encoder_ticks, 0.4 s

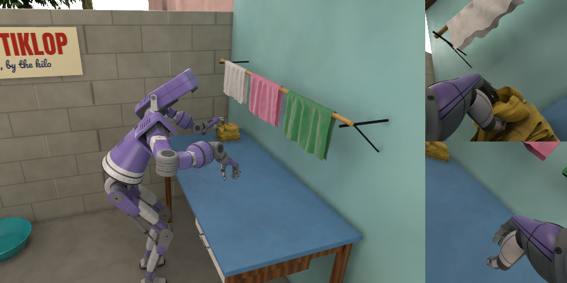R joints 70 93 -45 131 74 -51 26, 426 -301 943, -1 0 -100, 94 33 -1, 34, tips 15 23 125, 21 71 126, 4 72 126, -13 72 122. L joints 68 74 -72 81 -77 -43 162, 610 498 902, 86 12 -50, -49 -7 -87, 48, tips 15 -15 124, 21 -78 125, 4 -78 125, -13 -78 121. Torso joints 391. Base. Camera 4 -1684 1804, 21 88 -42, 98 -22 3
2841,3108,1536,3537,2887,1468,2339,34,15,23,125,21,71,126,4,72,126,-13,72,122,2820,2891,1226,2970,1177,1555,3886,48,15,-15,124,21,-78,125,4,-78,125,-13,-78,121,391,0,0,2048

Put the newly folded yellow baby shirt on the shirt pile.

2841,3108,1536,3537,2887,1468,2339,34,15,23,125,21,71,126,4,72,126,-13,72,122,2821,2899,1229,2981,1182,1558,3881,47,15,-16,124,21,-78,125,4,-79,125,-13,-78,121,391,0,0,2048
